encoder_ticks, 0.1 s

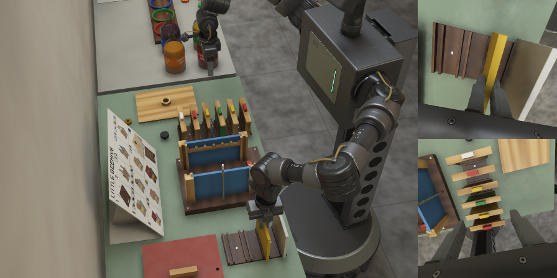R joints 131 39 -121 122 -71 24 -1, 449 -282 1089, 0 0 -100, -18 -98 0, 70. L joints 102 42 -124 108 -63 0 54, 484 323 887, 0 0 -100, -99 17 0, 9. Torso joints 751. Base. Camera 958 1213 2382, -21 -65 -73, -94 35 -3
3533,2494,673,3440,1241,2318,2035,70,3204,2527,640,3282,1334,2053,2664,9,751,0,0,2048

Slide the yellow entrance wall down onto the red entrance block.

3534,2495,674,3441,1241,2318,2036,70,3220,2531,645,3295,1321,2063,2673,0,751,0,0,2048
